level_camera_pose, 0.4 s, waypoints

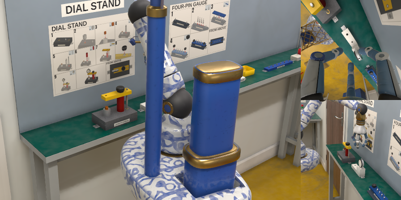R 26 700 1861, 0 100 -1, 41 1 91, 46, tips 0 -31 146, 27 15 146, -27 16 146. Base. Camera 895, 1 42 91, 100 -2 0
R507675715500600499541501591046t500500500i500500500m500500500 B500500500

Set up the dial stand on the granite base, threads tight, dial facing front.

R516678724499600500465500594046t500501500i501500500m500501500
